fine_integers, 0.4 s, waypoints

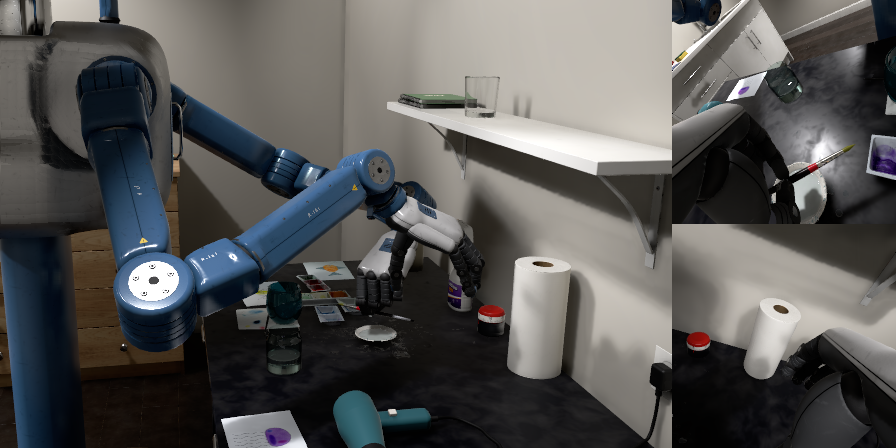R 661 -395 217, 11 24 -96, 97 -22 6, 114, tips 21 -1 177, 30 134 178, 5 133 178, -18 134 173, -39 134 152. L 617 -160 60, -2 1 -100, 71 70 -1, 0, tips 24 -53 154, 26 -77 157, 9 -64 89, -15 -61 79, -31 -59 72. Camera 182 -1675 663, 21 95 -24, 98 -22 2
66105,-39543,21692,-23380,-18840,-3644,11375,2119,-136,17679,3017,13388,17840,521,13350,17849,-1811,13433,17301,-3907,13376,15242,61671,-15999,6020,-12066,-28805,33,0,2448,-5318,15449,2635,-7702,15693,934,-6399,8926,-1471,-6111,7940,-3125,-5937,7248

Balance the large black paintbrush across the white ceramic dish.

66097,-39532,21695,-23373,-18839,-3656,11379,2125,-126,17682,3014,13406,17838,524,13368,17850,-1809,13451,17300,-3956,13580,15128,62315,-16925,4585,-12060,-28958,38,0,2526,-5821,15213,2723,-7252,15445,935,-6402,8918,-1508,-6164,7895,-3002,-5838,7323
